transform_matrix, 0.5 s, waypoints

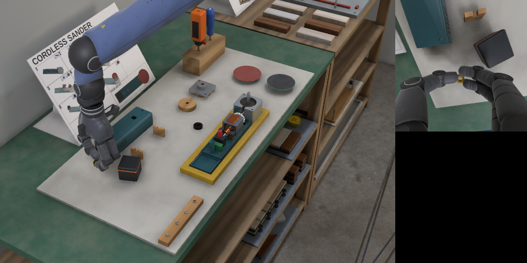R 949 29 58, 1 0 -100, -83 56 -1, 5, tips 0 -17 159, 15 4 159, -15 15 161. Base. Camera 437 1167 1158, 15 -76 -63, -98 -19 0
matrix: -0.557 -0.830 0.014 0.949 -0.830 0.557 -0.002 0.029 -0.006 -0.012 -1.000 0.058; gripper: 0.005; thumb: 0.000 -0.017 0.159; index: 0.015 0.004 0.159; middle: -0.015 0.015 0.161
base: 0.000 0.000 0.000

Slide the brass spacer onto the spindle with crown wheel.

matrix: -0.557 -0.830 0.000 0.800 -0.830 0.557 0.007 -0.102 -0.006 0.004 -1.000 0.093; gripper: 0.000; thumb: 0.000 -0.013 0.157; middle: -0.015 0.009 0.159
base: 0.000 0.000 0.001
